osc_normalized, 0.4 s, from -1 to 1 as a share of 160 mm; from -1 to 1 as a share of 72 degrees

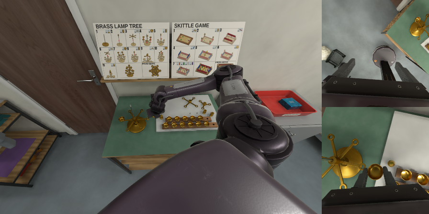R 499 -294 123, 39 -12 -91, -28 -96 0, 40. L 416 231 503, 0 0 -100, 0 -100 0, 110. Base. Head -39 50. Camera 115 -49 751, 50 -40 -77, -62 -78 0

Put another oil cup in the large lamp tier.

[0.149, 0.225, -0.015, 0.002, 0.001, 0.060, 0.44, 0.002, 0.006, -0.002, 0.000, 0.000, 0.000, -1.00, 0.000, 0.000, 0.000, 0.000, 0.000]
